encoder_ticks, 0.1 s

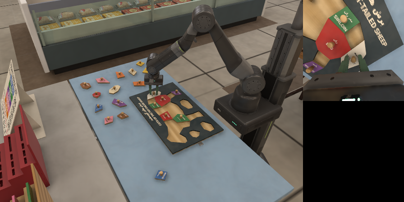R joints 35 49 82 0 48 87, 460 -358 30, 0 0 -100, 85 -53 0, 28. Torso joints 430. Base. Camera 1024 684 945, -36 -68 -64, -88 47 -1
2444,2607,2983,2046,2599,3040,28,430,0,0,2048

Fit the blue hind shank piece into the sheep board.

2440,2583,2979,2046,2627,3044,28,430,0,0,2048
